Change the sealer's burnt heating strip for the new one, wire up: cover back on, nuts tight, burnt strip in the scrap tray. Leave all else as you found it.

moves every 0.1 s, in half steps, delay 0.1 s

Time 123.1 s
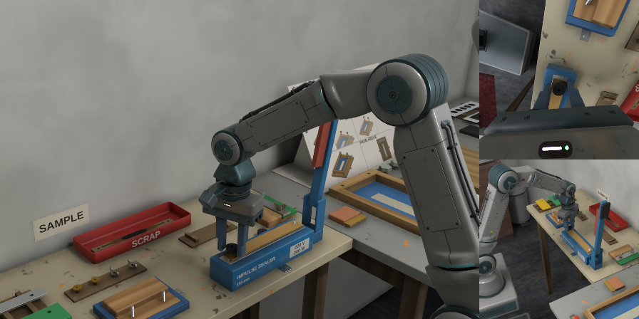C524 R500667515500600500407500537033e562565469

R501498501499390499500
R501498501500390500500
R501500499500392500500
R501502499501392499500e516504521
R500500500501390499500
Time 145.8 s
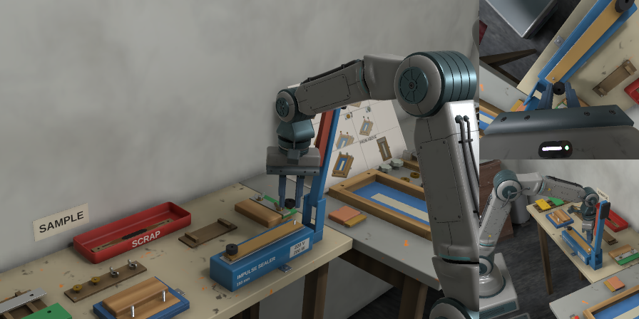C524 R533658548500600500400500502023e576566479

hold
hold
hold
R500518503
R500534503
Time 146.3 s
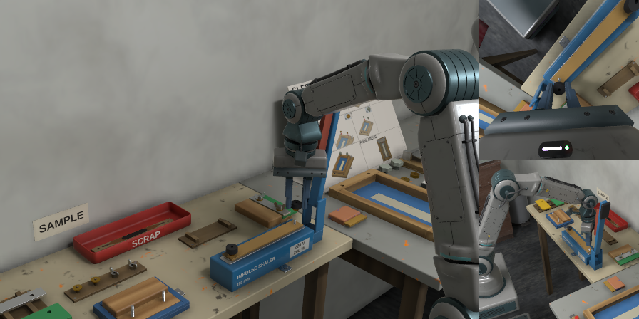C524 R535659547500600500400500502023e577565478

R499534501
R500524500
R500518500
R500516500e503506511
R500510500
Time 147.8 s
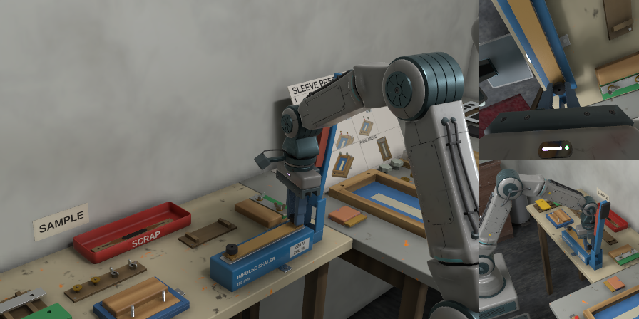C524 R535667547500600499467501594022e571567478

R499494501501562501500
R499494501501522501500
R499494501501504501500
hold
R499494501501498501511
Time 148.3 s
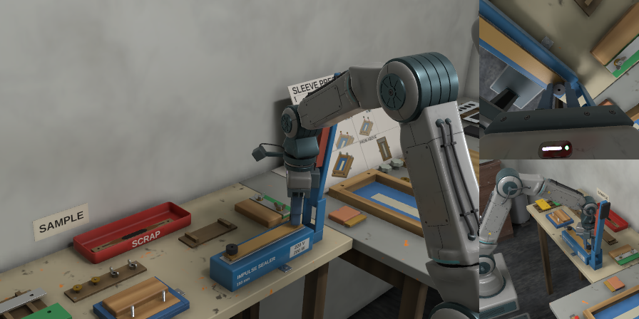C524 R535667547500600499505501600022e569567477

R499494501501492501500
R500496500501480499500
R501502499504448493500
R500504500507416487500
R500502500508402483500
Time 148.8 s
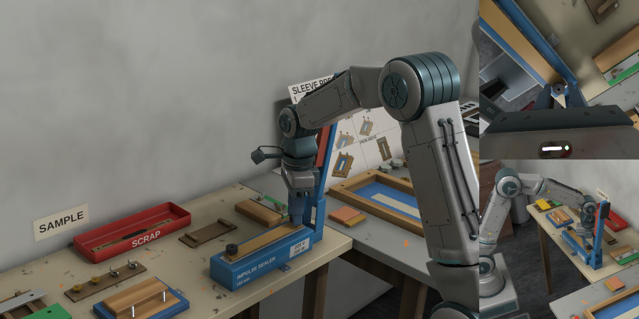C524 R535666548503600502477499597033e569566477

R500502500506400480500
R500502500500400483500e513498504
R501500501493400487500
R501500501490400490500
R500500500490400490500
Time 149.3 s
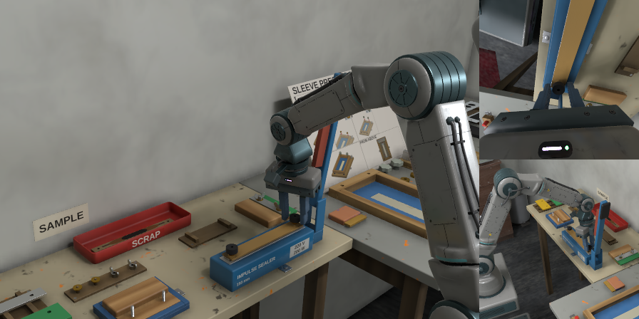C524 R535667548511599509408506539033e571566477

R500500500490400490500
R501500501489400489500
R500500500489400489500
R500500500490400490500
R501500499490400490500
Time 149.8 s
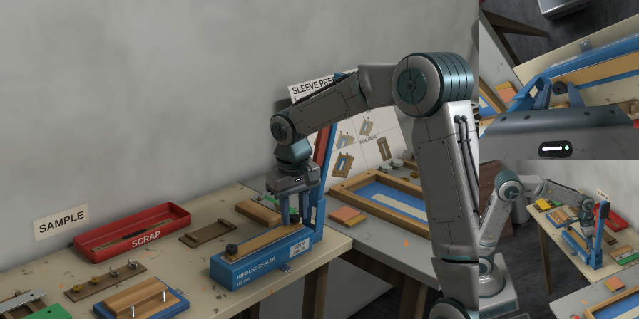C524 R535667548510599509416514448033e575566480

R500500500490400490500
R500500500489400489500
R500500500491398489500e521504515
R500500500490398490500
R500500500490406490500
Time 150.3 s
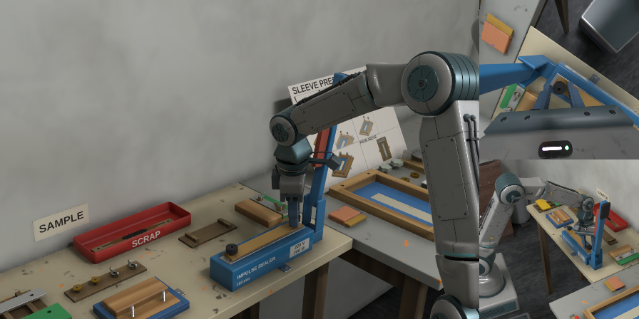C524 R535667548510599510494511401033e580567483

R500500500494442494500
R500500500
R500500500500498500500
hold
R500500500500502500467
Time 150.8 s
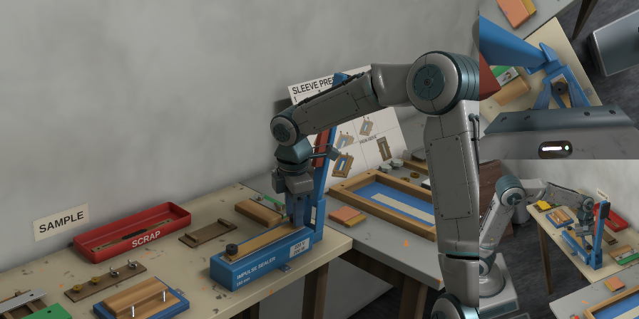C524 R535667548510599510530506405033e582567484

R500500500501510501500
R500498503503524503500
R500498503507558507500
R500498503513592510500
R499500501514608511500
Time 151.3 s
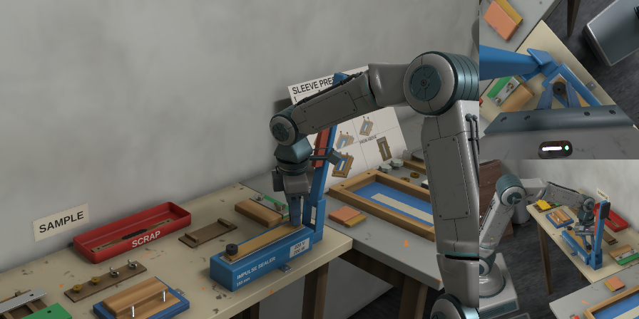C524 R535667547510599508498508400024e581567484

R499500501516610510500
R499500501516610510500
R500500500516610510500
R500500500516610510500
R500500500513610510500
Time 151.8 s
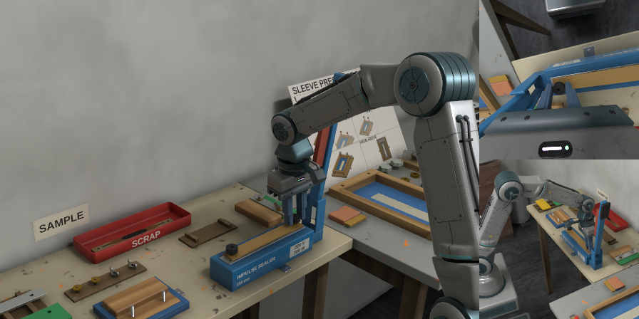C524 R535667548510599509413513452025e576566480

R500500500510610510500
R500500500511610511500
R500500500511610511500
R500500500511610511500
R500500500511610511500e490500493
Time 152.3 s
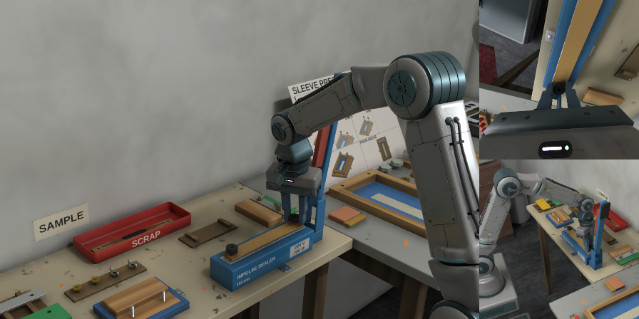C524 R536667548511599509419503559024e570566476

R500500500513610513500
R500500500513610513500
R499500501513610513500
R499500501516610513500
R499500501517610511500
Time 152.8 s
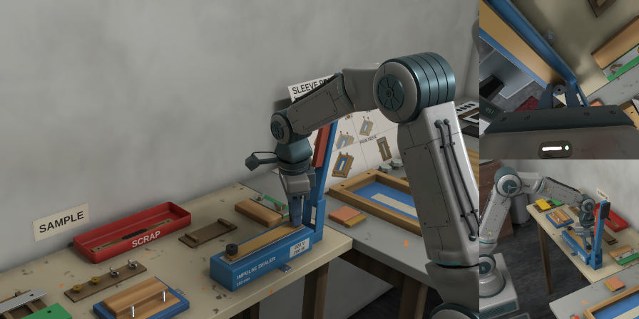C524 R536667547511599507499493600024e567566475

R499500501517610511500
R499500501514602508500
R499500501510564504500
R499500501506524500500
hold
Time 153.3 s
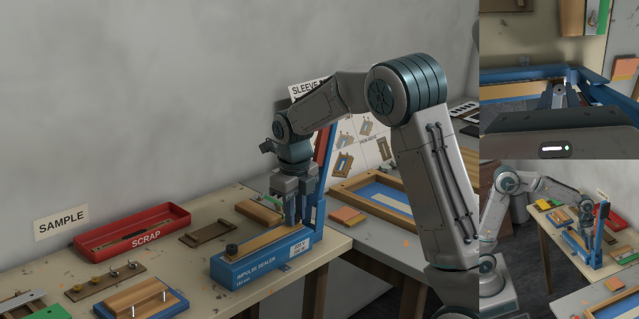C524 R536667547509599508571488569025e563566472

hold
R500500500503492497510
R500500500501478496509
R500500500496444493500
R501500501493412490500
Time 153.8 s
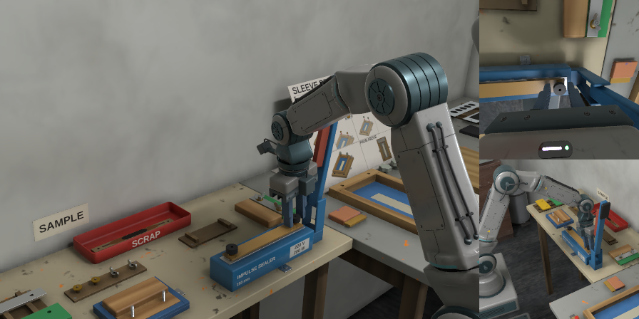C524 R535667547510599509563487577034e563566472

R501500501491396489500
R501498499489394489500
R500500500489394489500
R501500501489392489500e523498514
R500500500489392489500
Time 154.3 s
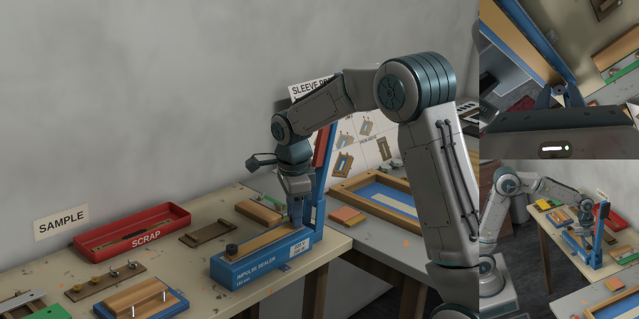C524 R535667548510599509472494596034e567566474

R501500501490394490500
R500500500490394490500
R501500499489394489500
R500500500489394489500
R500500500489392489500
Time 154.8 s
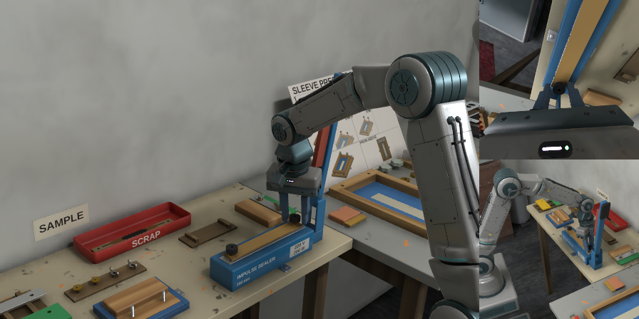C524 R536667548510599509404507528034e572566477

R500500500489392489500
R500500500490394487500
R500500500490394487500
R500500500489394489500e523504514
R500500500489394489500
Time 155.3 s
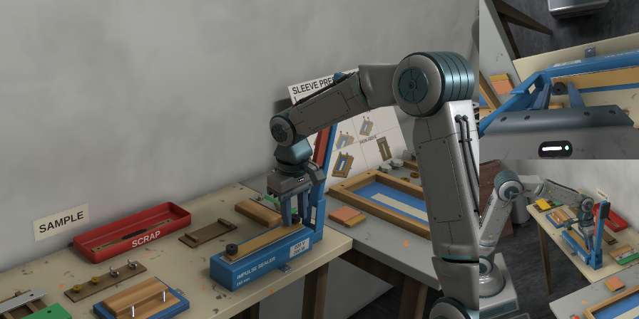C524 R535667547511599510427515434034e575566480

R500500500489394489500
R499500499489392489500
R500500500490400490500
R501500501494438494500
R500500500497478497500
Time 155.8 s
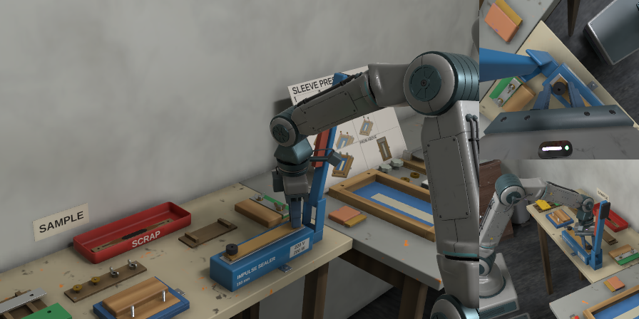C524 R535667548510599510514509401034e581567483

hold
hold
R500500500501508501467
R500500500503520503500
R500500500506554506500
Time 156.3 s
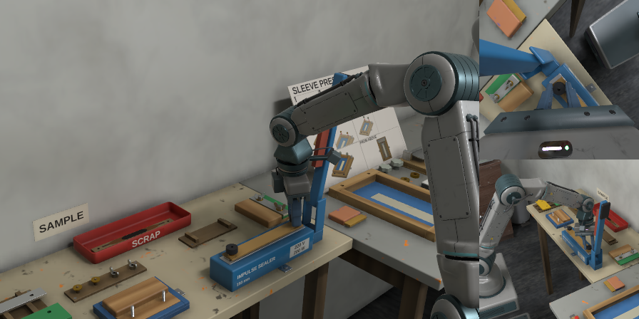C524 R535667547510599510512508401024e581567484

R500500500510588510500
R500500500513602510500
R500500500513606510500
R500500500513608510500
R500498500513606510500
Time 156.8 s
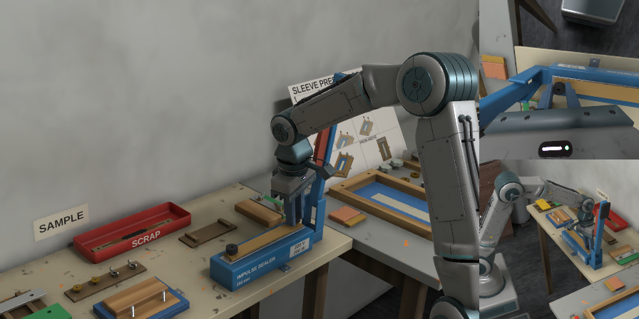C524 R535667548510599509433513427023e577566481

R500498500513606510500
R500498500511608511500
R500498500511608511500
R500500500511606511500e490498493
R500500500510606510500
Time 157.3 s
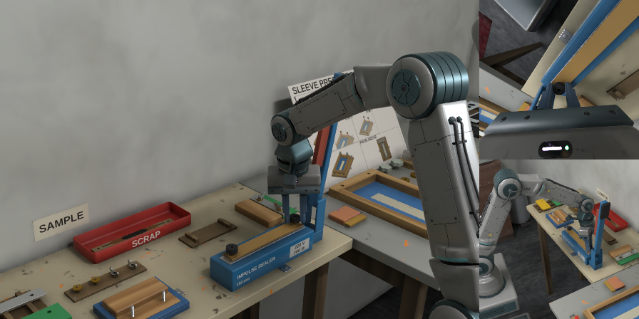C524 R535667548510599509402508518023e572566478

R500500500510608510500
R500500500511608511500
R500500500513606513500
R500500500513606513500
R500500500514606511500
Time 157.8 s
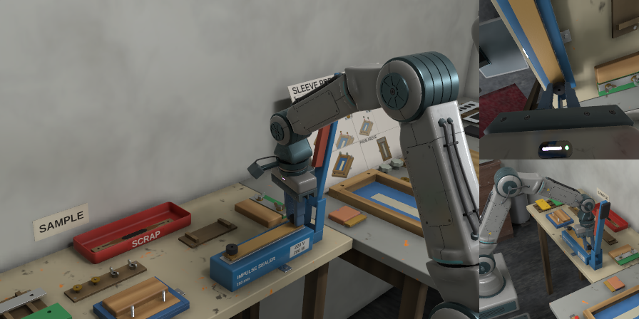C524 R536667548511599508462497592022e568566476

R499500501516608513500
R499498501517608511500
R499498501516606510500
R500498500516598510500
R500498500511562506500
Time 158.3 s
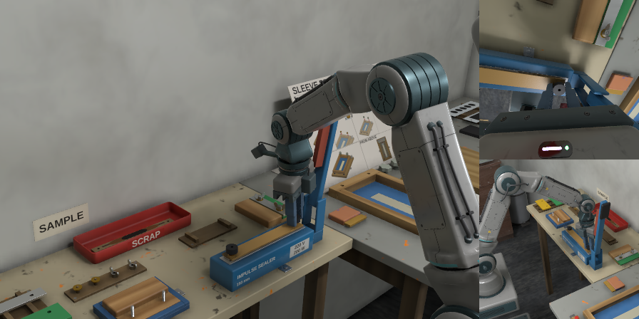C524 R536667548510599507557488581023e564567473

R500498500506524500500
hold
hold
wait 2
R500498500501492499510
R500498500500480497500
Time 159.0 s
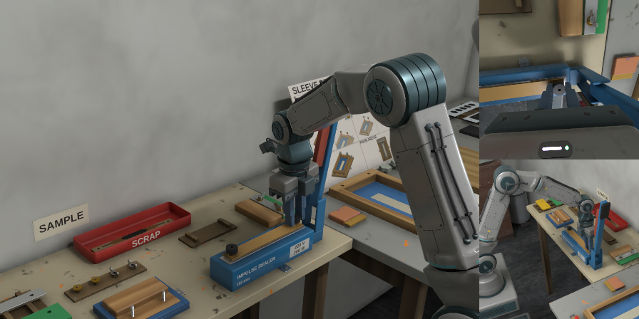C524 R536667548509599508571488569023e563566472

R500498500499446493500
R501500501493414490500e518498510
R501502501491398489500
R501502501489394489500
R499500499489394489500
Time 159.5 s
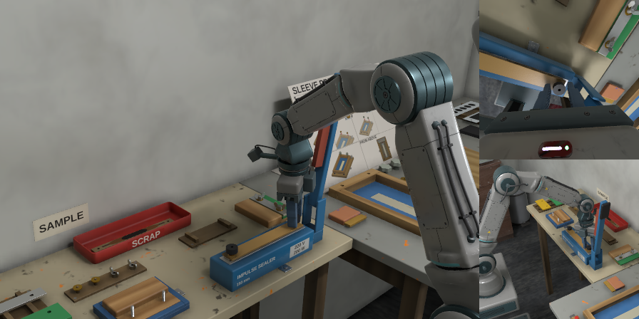C524 R535667548510599510512489599033e566566474

R500500500489396489500
R503500500490396490500
R500500500490394490500
R500498500489394489500
R500500500489394489500
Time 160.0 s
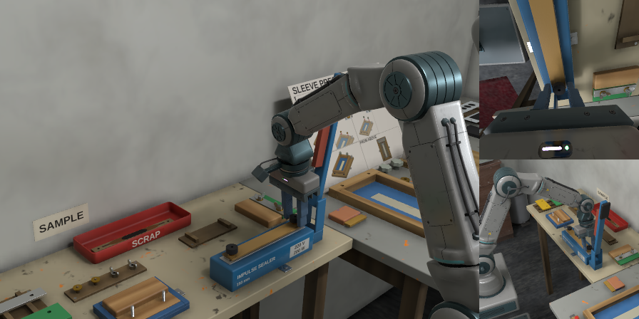C524 R535667548510599509430500572033e570566476

R500500500489394489500
R500500500490394490500e521500513
R500500500490396490500
R501500501490396487500
R500500500490394487500
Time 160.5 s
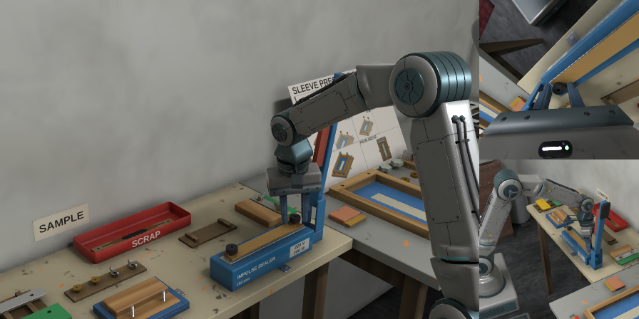C524 R535667548510599509403512481033e574566479

R500500500489394489500
R501500499489394489500
R500500500489394489500
R500500500489396489500
R500500500490402490500e523504514
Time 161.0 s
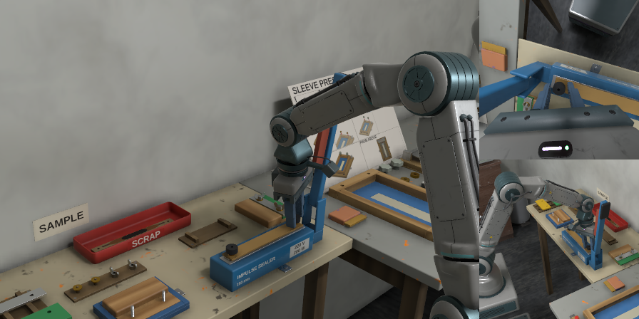C524 R535667547511599510464513407033e578566482

R500500500494438494500
hold
hold
R500500500500500500500
R500500500
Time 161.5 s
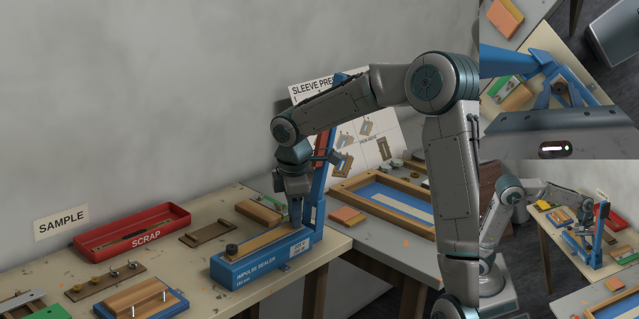C524 R535667547510599510511509401033e581567484

R500500500500502500467
R500500500500506500500
R500500500501518501500
R500500500506554506500
R500500500510588510500
R500500500514602511500
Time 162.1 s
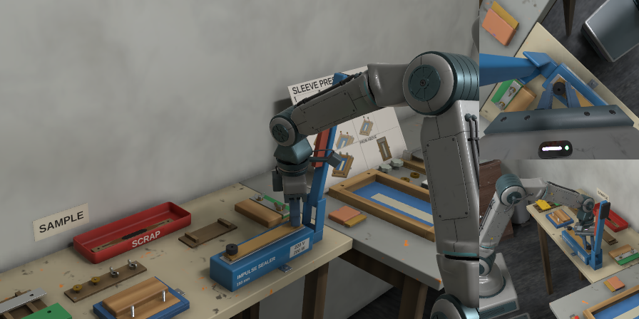C524 R535667547511599509492509401023e580567484

R500500500514604511500
R500500500514606511500
R500500500513606510500
R500498500513606510500
R500498500513606510500
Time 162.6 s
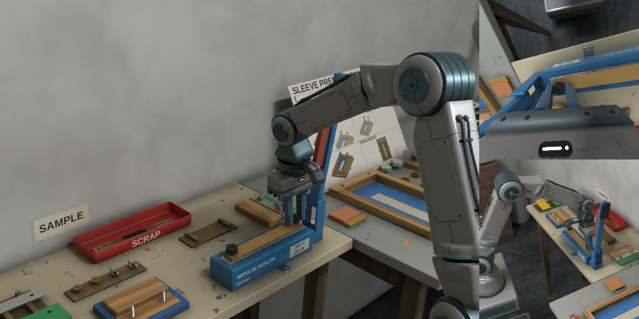C524 R535667547510599508408512462023e575566479

R500498500511606508500
R500498500511606508500
R500498500511604508500
R500500500511604511500
R500500500511606511500
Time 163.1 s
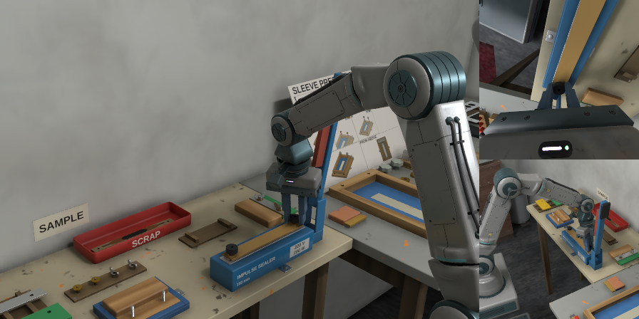C524 R536667548511599509417504556022e570566476

R500500500511606511500e490500493
R500500500513606513500
R500500500514606514500
R500498500516606513500
R500498500517606511500
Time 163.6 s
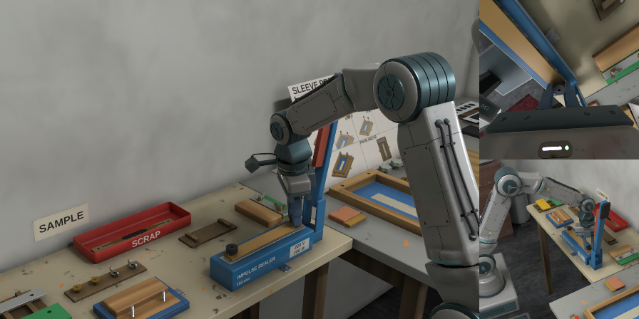C524 R536667547511599507492494599023e566566475

R500498500516606510500
R500498500513598510500
R500498500509562506500
R500498500507522501500
hold
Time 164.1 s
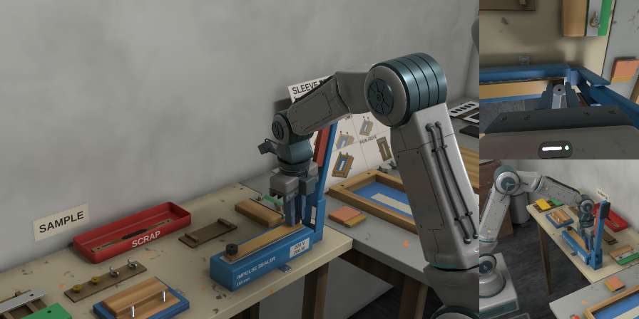C524 R536667548509599508570488570023e563566472

hold
R500498500501494499510
R500498500500480497500
R501500501497446492500
R501502501493412490500
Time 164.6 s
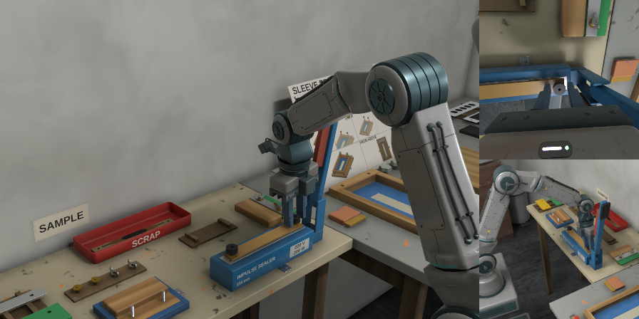C524 R535667547509599509567487573033e563566472

R500500500491396489500
R500500500490392487500
R500500500489392489500
R501500501489392489500e523500514
R503500500489392489500
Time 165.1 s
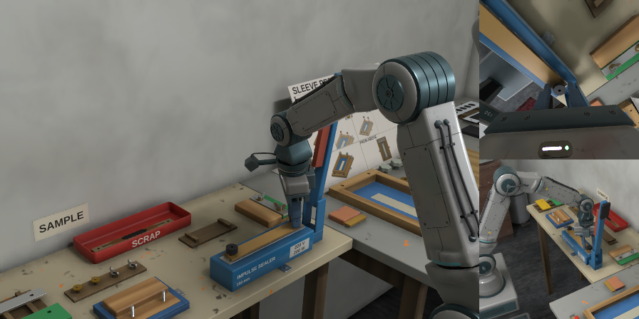C524 R535667548510599509480493598033e567566474

R500500500489394489500
R499500499489394489500
R500500500489392489500
R500500500489392489500
R500500500489392489500
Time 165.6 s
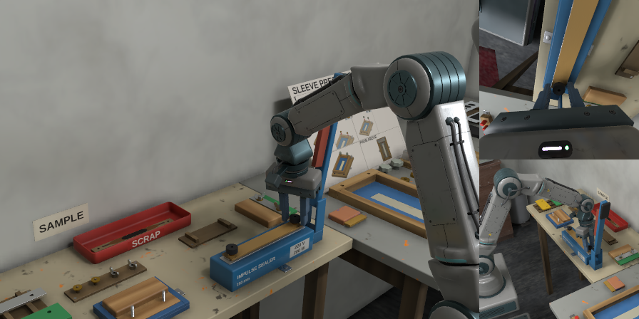C524 R535667547510599509407506536033e572566477

R500500500489392489500
R500500500489392489500
R500500500489394489500e523502514
R500500500489394489500
R501500501489392489500
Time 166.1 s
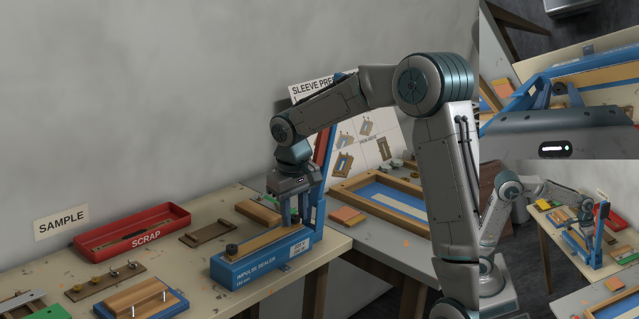C524 R535667547511599509421514440033e576566480

R500500500489392489500
R500500500489392489500
R500500500490400490500
R500500500494438494500
R500500500499478499500
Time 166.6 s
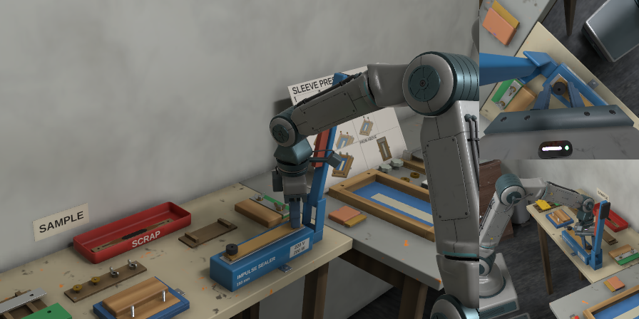C524 R535667548510599510509509401033e581567484

R500500500500496500500
hold
hold
R500500500500508500467
R500500500501520501500
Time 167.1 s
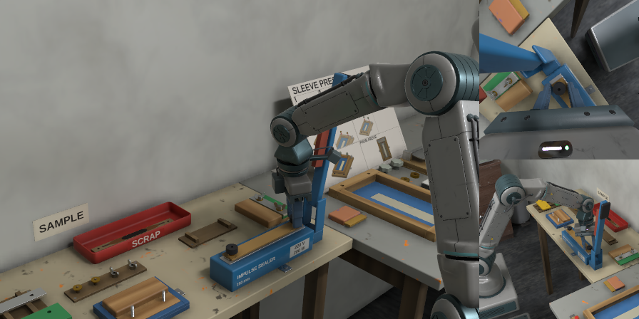C524 R535667547510599510518508402033e581567484

R500500500506554506500
R500500500510588510500
R500500500514604511500
R500500500514608511500
R500500500514608511500
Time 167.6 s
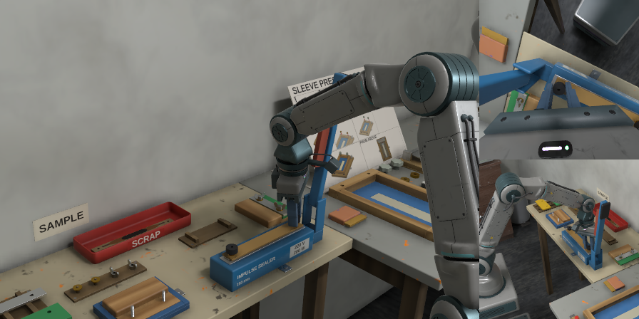C524 R535667547510599508461512408024e578567482

R500498500513608510500
R500498500513608510500
R500498500513608510500
R500498500513608510500e489498492
R500498500513608510500
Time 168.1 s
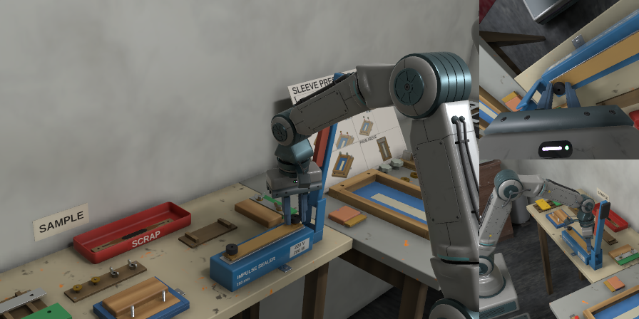C524 R535667548510599509402511486023e573566479

R500498500511608508500
R500500500510608510500
R500500500511606511500
R500500500513608513500
R500500500513608513500
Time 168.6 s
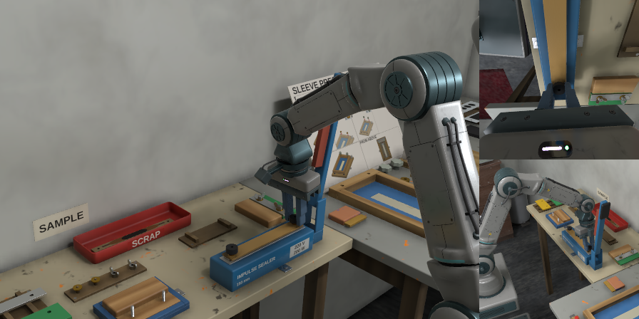C524 R536667548511599508435501576022e569566476

R500500500514608514500
R499498501516608513500
R499498501517608511500
R499498501516608510500
R499498501516600510500
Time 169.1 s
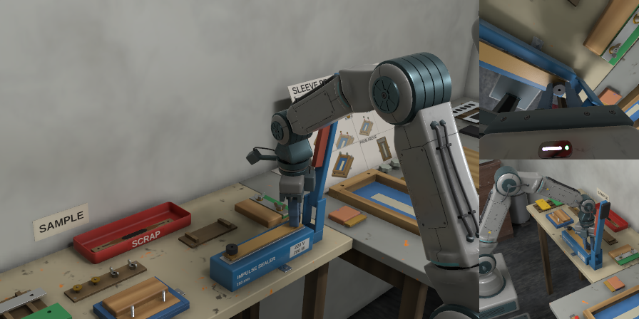C524 R536668547510599507531490595023e564566474

R500498500511562506500
R500498500507522501500
R500498500503504500500
hold
hold
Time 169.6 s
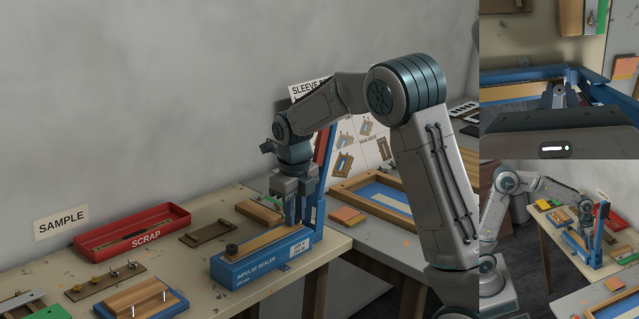C524 R536668548509599509572487569023e562566472

hold
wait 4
R500498500501492499510
R500496500500480497500
R500498500496448493500
R500500500493414490500e518498510
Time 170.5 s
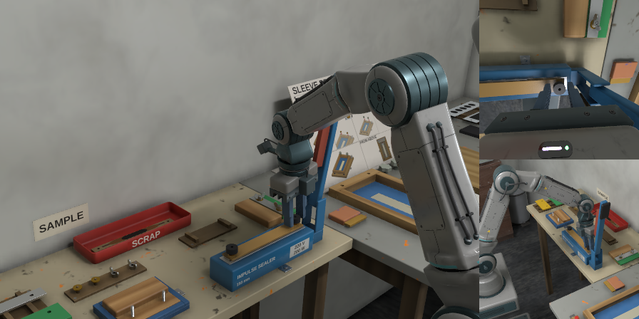C524 R535667547509599509563487577033e563566472

R501502501491398489500
R503500500491394489500
R500500500489394489500
R500500500489396489500
R500500500489396489500
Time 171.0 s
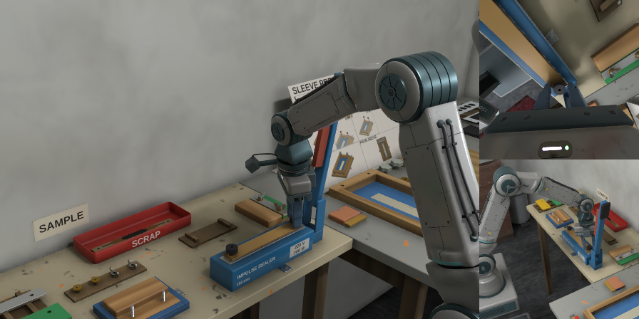C524 R535667548510599509473494596033e567566474

R500500500489394489500
R500500500490394490500
R500500500490394490500
R500498500489394489500
R500500500489396489500e520502514
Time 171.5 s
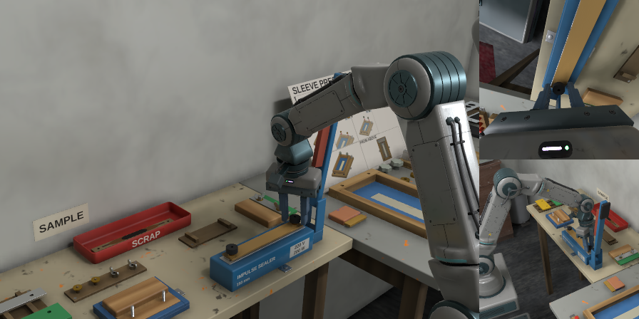C524 R535667547510599510405507530033e571566477

R500500500489396489500
R503500500489394489500
R500500500490394490500
R500500500490394490500
R500500500490394487500
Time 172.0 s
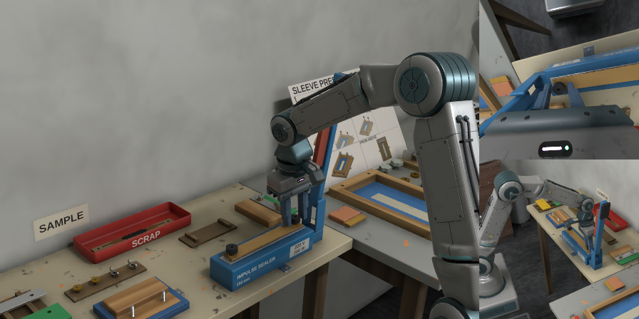C524 R535667547510599510424514437033e576566480

R500500500490396487500
R500500500489396489500
R500500500490402490500e521504515
R500500500494438494500
R500500500497478497500
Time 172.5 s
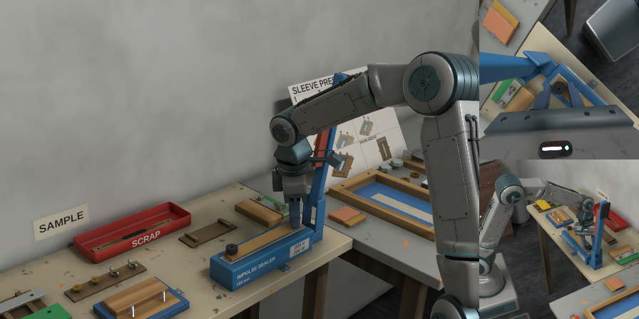C524 R535667547510599510507509401033e580567483

hold
R500500500500500500500
hold
R500500500500502500467
R500500500501508501500
